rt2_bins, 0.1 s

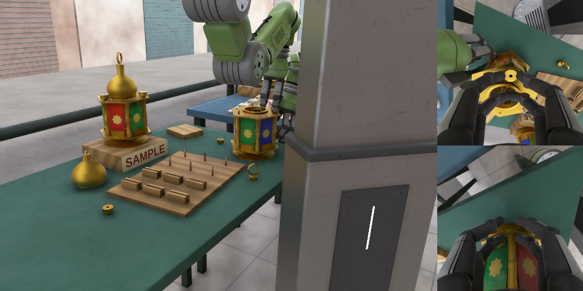R 392 -18 42, -13 35 -93, -93 -36 0, 17, tips 19 -17 147, 18 17 147, -18 17 146, -18 -16 147. L 326 31 163, 5 10 -99, -89 46 0, 15, tips 19 16 145, 18 -15 145, -18 -4 140, -18 6 141. Base. Camera -697 400 422, 92 -19 -34, -20 -98 0

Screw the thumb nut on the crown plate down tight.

0 128 128 128 128 128 128 220 128 128 128 128 128 128 128 128 128 128 128 128 130 126 127 128 127 99 254 128 128 128 128 128 128 128 128 128 128 128 128 128 128 128
